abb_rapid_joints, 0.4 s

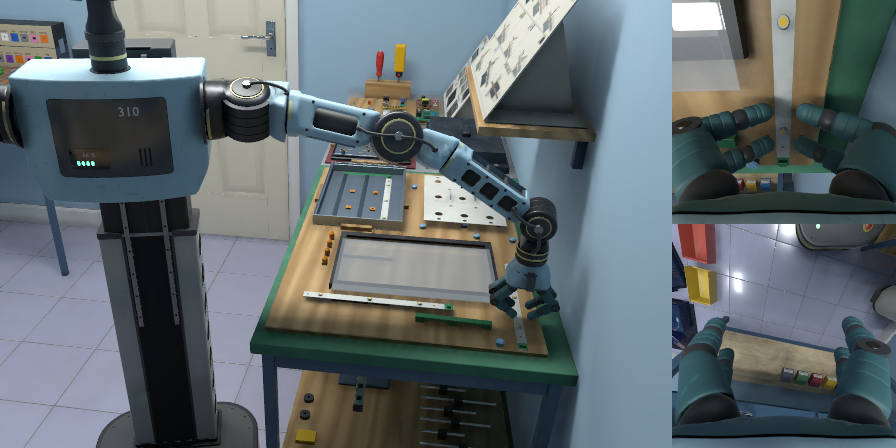R joints 82 77 -98 125 -101 78 139, 373 -289 114, 0 0 -100, 0 100 0, 112, tips 19 -66 131, 19 66 131, -19 66 131, -19 -66 131. L joints 69 81 -135 30 -29 60 6, 216 762 25, 0 0 -100, 28 96 0, 19, tips 19 18 109, 19 -17 109, -19 -17 109, -19 18 109. Torso joints 733. Base. Camera 1183 254 777, -87 12 -47, 12 99 2
T_ROB_R: MoveAbsJ [81.7,76.9,-98.2,125.0,-101.0,77.9,139.4], vmax, fine, tool0;
T_ROB_R: g_MoveTo 111.7;
T_ROB_R: Set_thumb [18.6,-65.9,131.1];
T_ROB_R: Set_index [18.6,65.7,131.2];
T_ROB_R: Set_middle [-18.6,65.7,131.2];
T_ROB_R: Set_ring [-18.6,-65.7,131.2];
T_ROB_L: MoveAbsJ [68.7,80.7,-134.6,30.1,-28.5,59.6,6.5], vmax, fine, tool0;
T_ROB_L: g_MoveTo 18.6;
T_ROB_L: Set_thumb [18.6,17.7,109.2];
T_ROB_L: Set_index [18.6,-17.1,108.9];
T_ROB_L: Set_middle [-18.6,-16.9,108.7];
T_ROB_L: Set_ring [-18.6,17.9,109.2];
Set_torso [732.7];
Set_base [0.0,0.0,0.0];

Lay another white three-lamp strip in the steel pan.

T_ROB_L: MoveAbsJ [52.1,73.0,-131.1,18.3,-13.7,61.9,2.4], vmax, fine, tool0;
T_ROB_L: g_MoveTo 18.7;
T_ROB_L: Set_thumb [18.6,17.8,109.3];
T_ROB_L: Set_middle [-18.6,-16.9,108.8];
T_ROB_L: Set_ring [-18.6,18.0,109.1];
